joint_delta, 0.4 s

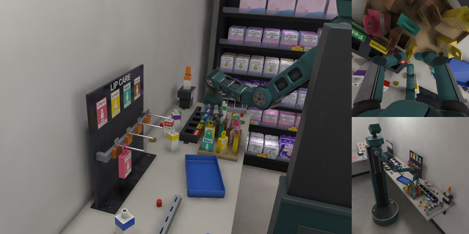R joints -55 35 63 -30 -71 -129, 428 408 126, 0 0 -100, -99 -12 0, 23, tips 0 -20 152, 17 10 153, -18 10 152. Torso joints 832. Base. Camera -856 243 708, 88 24 -41, 28 -96 5

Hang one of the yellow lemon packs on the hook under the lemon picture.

R500499495499505503496t500503500i497498500m502499500 B500500500
